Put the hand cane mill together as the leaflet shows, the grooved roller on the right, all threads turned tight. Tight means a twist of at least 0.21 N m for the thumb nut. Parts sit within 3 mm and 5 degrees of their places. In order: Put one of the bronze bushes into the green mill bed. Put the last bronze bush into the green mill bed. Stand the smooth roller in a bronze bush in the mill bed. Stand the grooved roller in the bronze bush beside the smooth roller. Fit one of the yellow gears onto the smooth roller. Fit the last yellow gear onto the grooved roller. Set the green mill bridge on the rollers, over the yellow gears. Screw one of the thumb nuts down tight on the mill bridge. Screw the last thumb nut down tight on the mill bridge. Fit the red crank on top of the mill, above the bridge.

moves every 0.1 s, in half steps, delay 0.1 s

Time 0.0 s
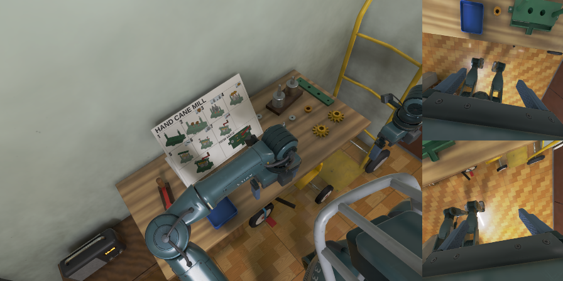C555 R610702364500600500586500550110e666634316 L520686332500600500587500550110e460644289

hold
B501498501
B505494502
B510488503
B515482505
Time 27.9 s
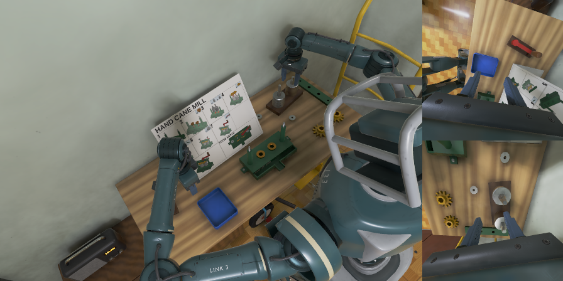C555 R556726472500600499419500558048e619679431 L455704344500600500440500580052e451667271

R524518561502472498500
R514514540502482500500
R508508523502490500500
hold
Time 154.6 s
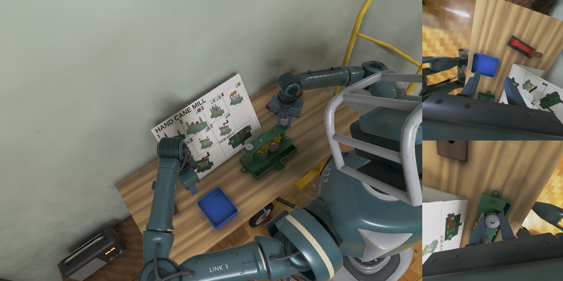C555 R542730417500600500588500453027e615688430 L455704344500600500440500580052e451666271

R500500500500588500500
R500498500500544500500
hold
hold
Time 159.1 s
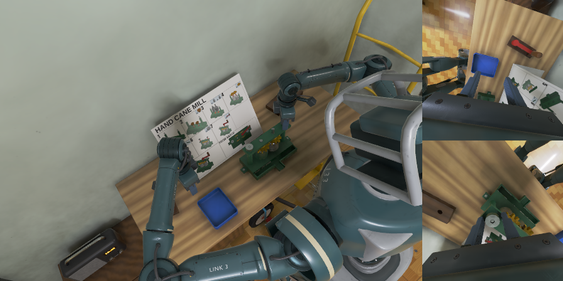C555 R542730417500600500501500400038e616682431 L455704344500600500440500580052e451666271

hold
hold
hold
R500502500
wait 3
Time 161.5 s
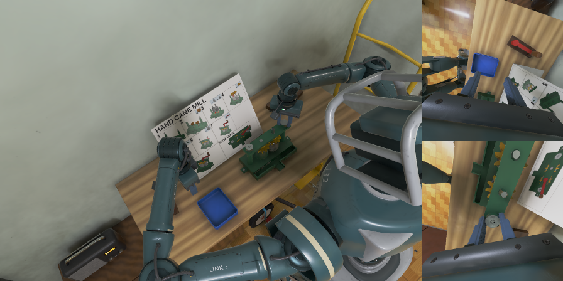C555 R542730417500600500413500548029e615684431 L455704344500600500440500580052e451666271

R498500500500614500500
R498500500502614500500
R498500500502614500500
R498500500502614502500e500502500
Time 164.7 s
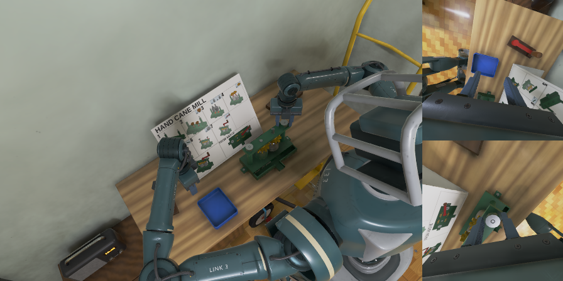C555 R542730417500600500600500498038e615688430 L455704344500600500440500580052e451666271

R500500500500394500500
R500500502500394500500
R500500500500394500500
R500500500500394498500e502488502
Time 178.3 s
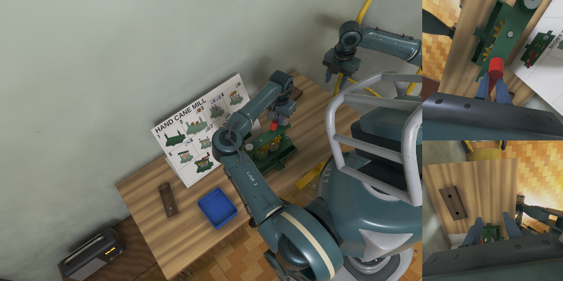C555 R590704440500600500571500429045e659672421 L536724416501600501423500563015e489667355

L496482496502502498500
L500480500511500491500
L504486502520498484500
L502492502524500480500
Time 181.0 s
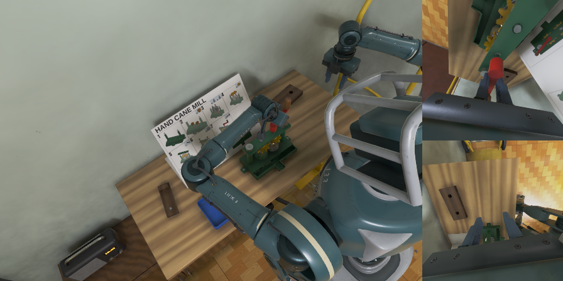C555 R589704440500600500571500429045e659672421 L536722416531587538423500564015e468676339

L500516500
L500522500
L500518500
L500512500
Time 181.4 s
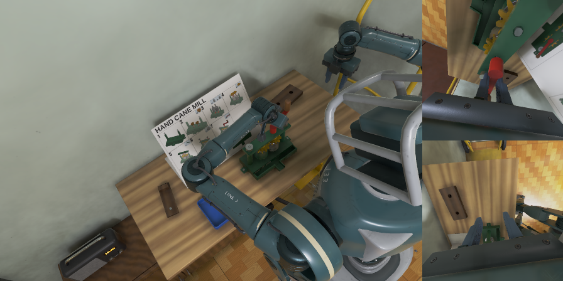C555 R589704440500600500571500430045e659672421 L535725416531587538423500564015e468677339

hold
hold
hold
L502504500500500500527
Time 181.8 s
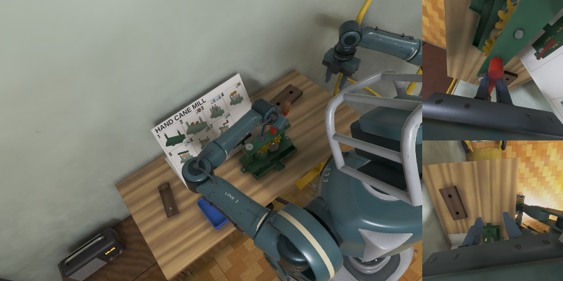C555 R590704440500600500571500429045e659672421 L536726416531587538423500564015e468677339

hold
hold
hold
hold
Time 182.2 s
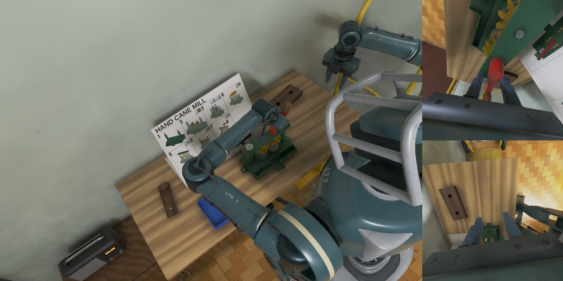C555 R589704440500600500571500429045e659672421 L536727416531587538423500564042e468677339

hold
L500494500
L500484500
L498464500
L498444500
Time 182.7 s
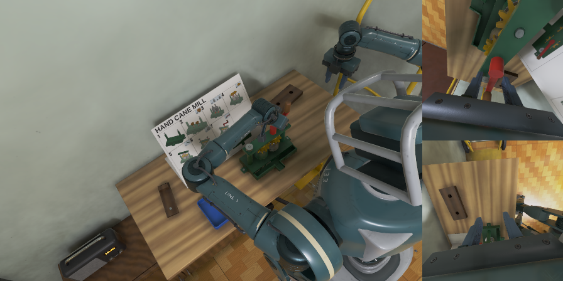C555 R589704440500600500571500429045e659672421 L536725416531587538423500564042e468677339

L500430496
L505424490
L510424479
L515428465
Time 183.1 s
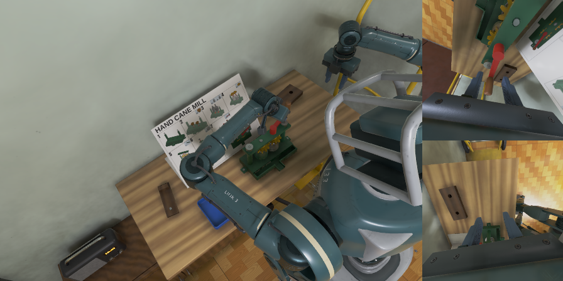C555 R589704440500600500571500429045e659672421 L536712415531587538423500564042e468670339

L518440462
L513456469
L508476481
hold
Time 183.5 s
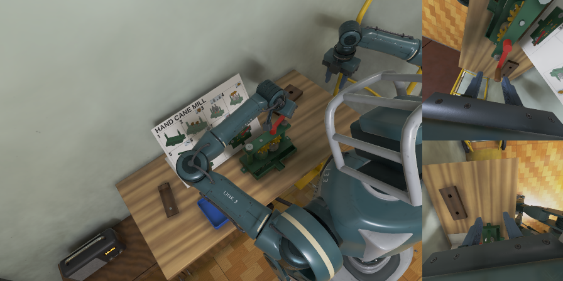C555 R589704440500600500571500429045e659672421 L539699408531587538423500564042e467663336

hold
hold
L502500500
hold
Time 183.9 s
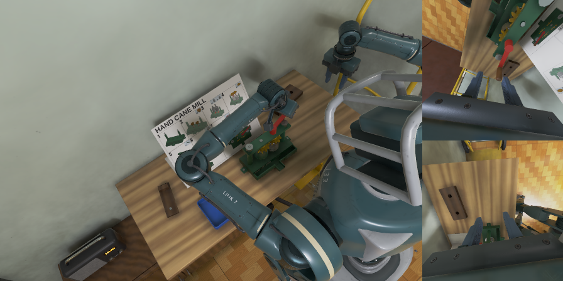C555 R589704440500600500571500429045e659672421 L540698407531587538423500564042e467662336

hold
hold
hold
hold
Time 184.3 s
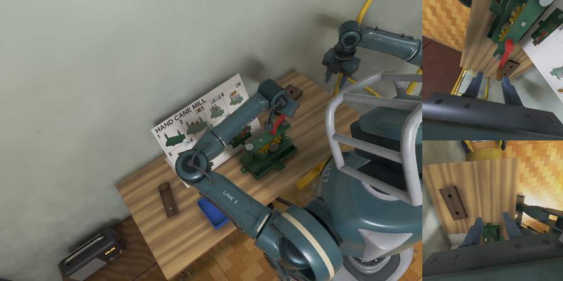C555 R589704440500600500571500429045e659672421 L540698407531587538423500564042e467662336

hold
hold
hold
hold
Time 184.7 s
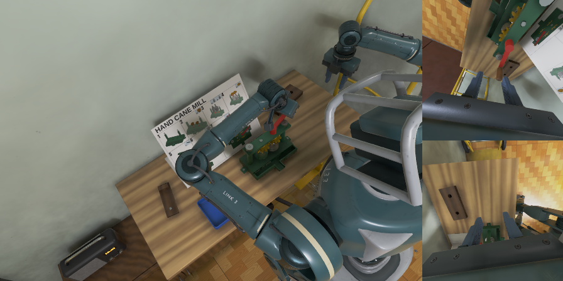C555 R589704440500600500571500429045e659672421 L540698407531587538423500564042e467662336

done
